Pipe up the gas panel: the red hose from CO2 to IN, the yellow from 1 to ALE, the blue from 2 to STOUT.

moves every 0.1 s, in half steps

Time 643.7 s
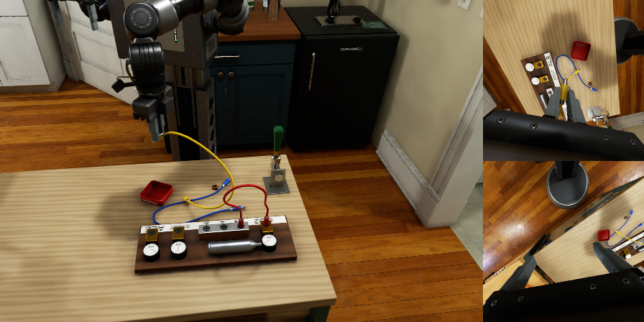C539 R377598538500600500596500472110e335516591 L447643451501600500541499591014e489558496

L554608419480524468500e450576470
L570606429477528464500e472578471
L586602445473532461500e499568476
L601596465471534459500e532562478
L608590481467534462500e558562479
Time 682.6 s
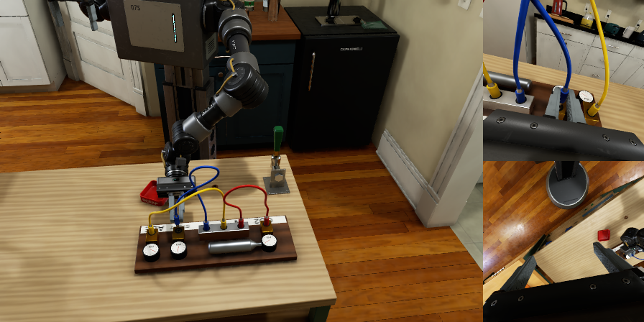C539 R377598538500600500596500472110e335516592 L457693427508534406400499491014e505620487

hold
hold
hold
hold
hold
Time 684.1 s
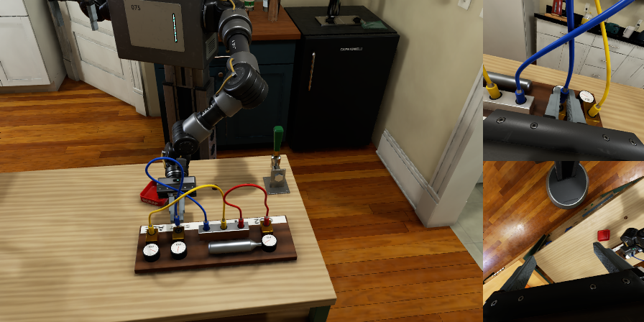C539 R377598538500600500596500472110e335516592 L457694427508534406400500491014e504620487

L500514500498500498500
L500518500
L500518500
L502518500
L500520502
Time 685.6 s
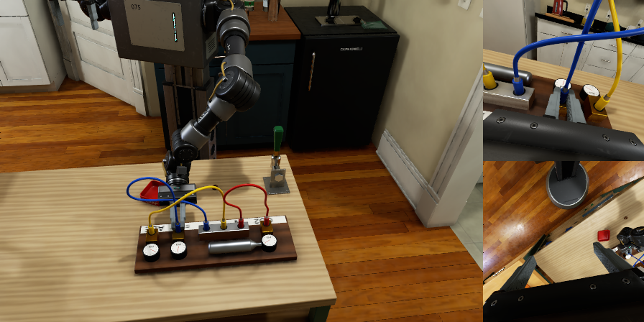C539 R377598539500600500596500472110e335516591 L457701427509533406400500490014e499624488

hold
hold
L500518502506502499500
L500508502504502500500
L500502502502500500500
L500498502
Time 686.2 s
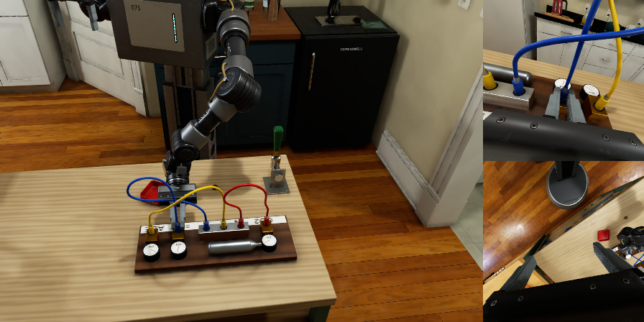C539 R377598538500600500596500472110e335516592 L457701427509533406400500491014e500623488

L500496502500500500500
hold
hold
L500498502
hold
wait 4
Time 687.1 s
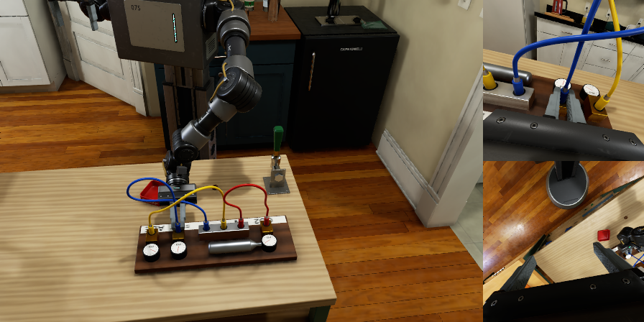C539 R377598538500600500596500472110e335516592 L457701427509533406400500491014e500623488

hold
hold
L500498502500500500519
hold
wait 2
L500502500
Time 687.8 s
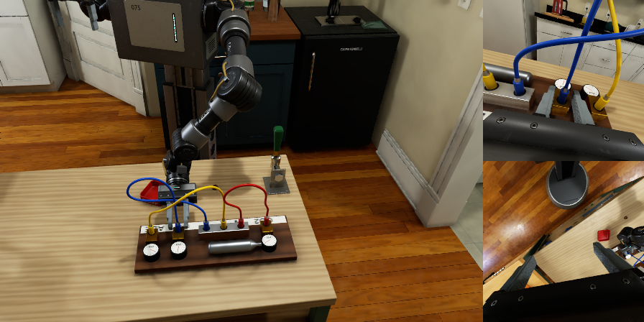C539 R377598538500600500596500472110e335516592 L457700427509533406400500491033e500623488

hold
hold
hold
L498498502500502500500
L497496510502510500500
L496492521504520500500
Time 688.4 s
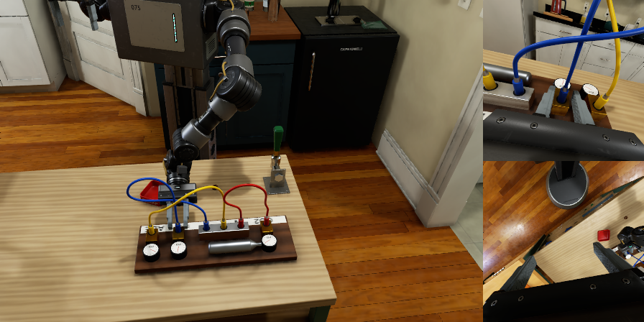C539 R377598538500600500596500472110e335516592 L457700428506534406400500493033e500621487

L497490523504522501500e495444491
L498492520504520500500e507454493
L497502523508518499500e543494503
L496498521506518499500e578522515
L502490516504518501500e581530516
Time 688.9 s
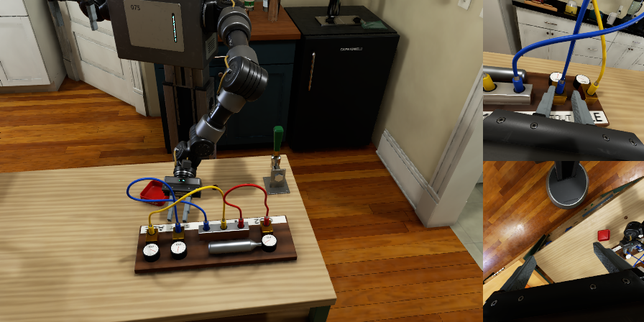C539 R377598538500600500596500472110e335516592 L455699434490539408401501511033e507615487

L504484514502518502500e547508508
L499480522506526499500e543482507
L492474537513540494500e568462514
L493450545519544494500e602450526
L495418543519538494500e616440538
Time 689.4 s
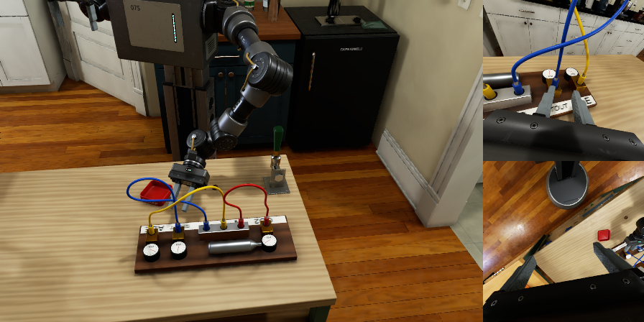C539 R376598538500600500596500472110e335516592 L455693441469547418407501536033e524611491

L496394537517526494500e604438542
Re500500498 L497384529513516494500e579442539
L495380523511510495500e550434530
L496382519509508495500e522418517
L498382516507504495500e506402515
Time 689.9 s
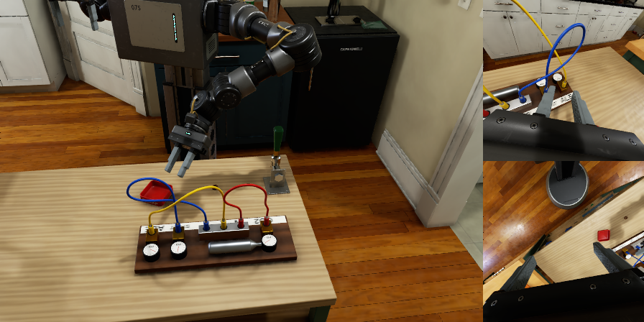C539 R377598538500600500596500472110e335516591 L454665448459557429413500550033e542594499

L502380516507502495500e496396517
L502380516507500495500e495398521
L502380514505500495500e491402525
L499396510505498495500e491416523
L499422508e492440519
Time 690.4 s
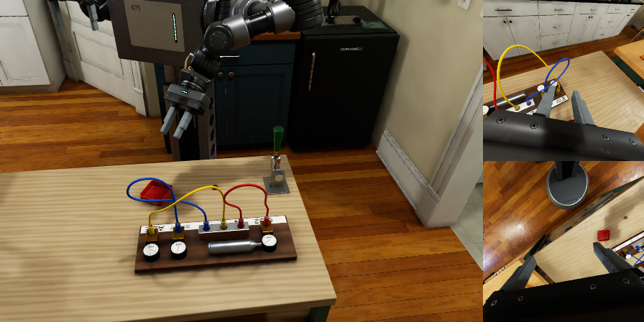C539 R377598538500600500596500472110e335516591 L454636452459562433414500552033e541570504

L500450504e496460515
hold
L502494498
hold
L500498500
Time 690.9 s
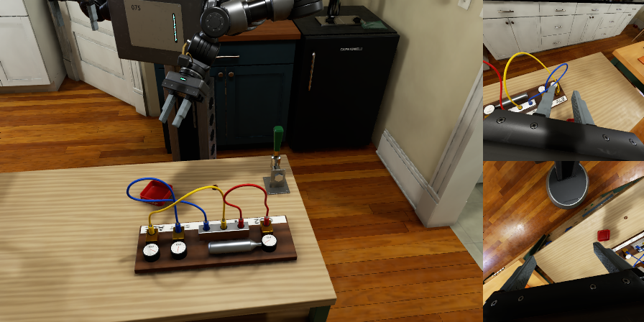C539 R377598538500600500596500472110e335516591 L454629453461563433414500551033e540565506

hold
hold
hold
hold
hold
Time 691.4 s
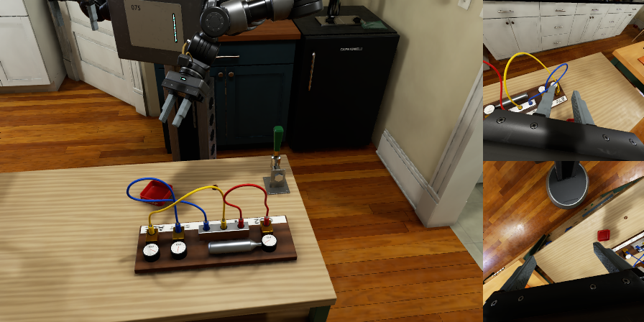C539 R377598538500600500596500472110e335516591 L454629453461563433414500551033e540565506

hold
hold
hold
hold
hold
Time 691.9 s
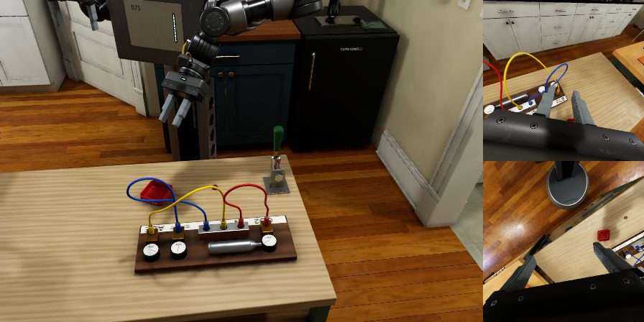C539 R377598538500600500596500472110e335516591 L454629453461563433414500551033e540565506

done
